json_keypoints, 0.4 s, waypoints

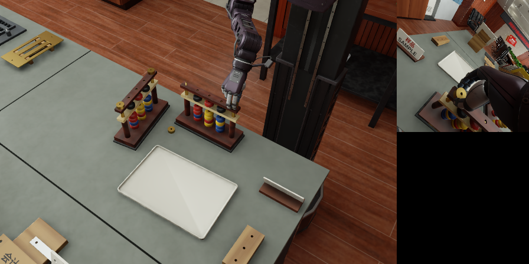R 325 -82 198, 0 0 -100, 99 11 0, 22, tips 12 23 105, 20 56 105, 6 58 105, -9 36 47, -18 35 43. Base. Camera 1102 363 1061, -52 -41 -75, -60 80 -1
{"arm": {"points": [324.9, -81.7, 317.6, 304.3, -84.5, 197.6, 345.7, -80.0, 197.6], "thumb": [12.3, 22.5, 104.5], "index": [19.7, 55.8, 105.5], "middle": [5.9, 57.9, 105.2], "ring": [-8.7, 36.3, 46.9], "little": [-18.4, 35.2, 42.7]}, "base": [0.0, 0.0, 0.000]}

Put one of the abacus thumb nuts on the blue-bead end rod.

{"arm": {"points": [325.6, -85.4, 316.2, 312.5, -105.7, 196.3, 338.2, -65.6, 196.1], "thumb": [12.1, 19.9, 104.5], "index": [19.5, 58.6, 105.6], "middle": [6.7, 60.2, 105.0], "ring": [-9.0, 35.8, 46.5], "little": [-18.1, 35.2, 42.6]}, "base": [-0.1, 0.0, 0.000]}
